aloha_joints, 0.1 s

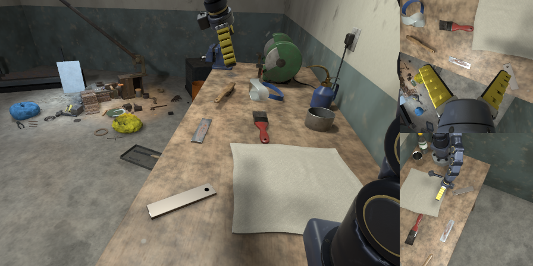R joints 61 9 -12 21 -8 20 -51, 197 -400 1182, -31 -37 -88, -15 93 -34, 88. Camera 152 153 1293, 17 -84 -52, -98 -21 1
[1.073, 0.154, -0.209, 0.372, -0.138, 0.357, -0.897, 1.00]

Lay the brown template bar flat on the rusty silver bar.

[1.073, 0.154, -0.209, 0.372, -0.138, 0.357, -0.897, 0.72]
